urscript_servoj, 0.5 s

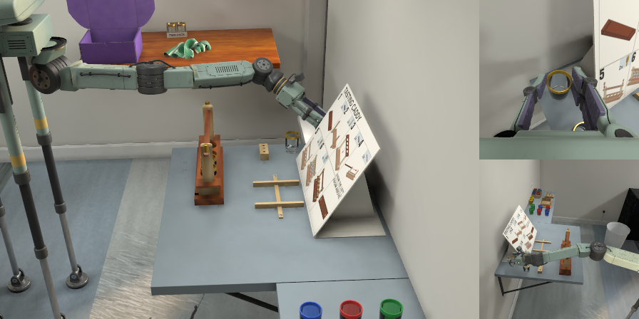R joints 23 93 -100 44 -136 54 72, 1105 -121 124, 75 -43 -50, -50 -87 0, 45. Torso joints 617. Base. Camera 823 -1831 942, 1 87 -49, 100 -2 -2
servoj([0.3958, 1.6275, -1.7459, 0.7613, -2.3777, 0.9367, 1.2529])
rq_move(160)
set_torso([0.617])
set_base([0.000, 0.000, 0.0000])

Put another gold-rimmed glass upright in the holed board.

servoj([0.7428, 1.7498, -1.7148, 1.3269, -2.4754, 0.9294, 1.4201])
rq_move(172)
